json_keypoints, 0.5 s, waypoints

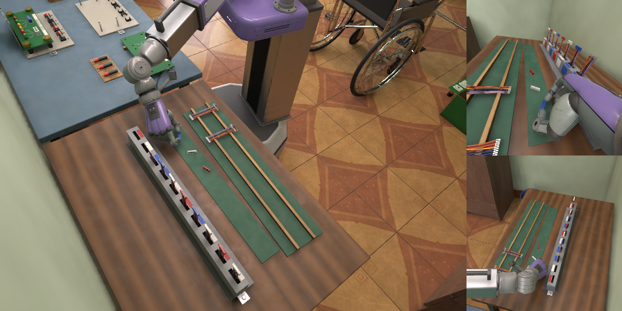R 488 482 816, -43 19 -88, 33 94 3, 4, tips 18 30 104, 18 64 105, 6 33 76, -8 29 70, -17 31 61. Base. Camera 651 1084 1593, -30 -50 -81, -90 43 7
{"arm": {"points": [540.0, 459.3, 921.3, 483.9, 470.3, 815.1, 491.9, 492.8, 815.9], "thumb": [18.0, 30.0, 104.4], "index": [17.9, 64.5, 105.0], "middle": [6.5, 33.2, 76.5], "ring": [-8.2, 28.9, 69.7], "little": [-16.8, 31.3, 61.2]}, "base": [0.0, 0.0, 0.000]}

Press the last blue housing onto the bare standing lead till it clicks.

{"arm": {"points": [539.7, 459.2, 936.4, 484.2, 472.0, 830.3, 490.9, 490.9, 831.0], "thumb": [17.8, 32.4, 102.4], "index": [18.4, 60.5, 103.1], "middle": [6.5, 33.2, 75.7], "ring": [-8.4, 28.7, 68.5], "little": [-16.1, 31.5, 61.7]}, "base": [0.0, 0.2, 0.000]}
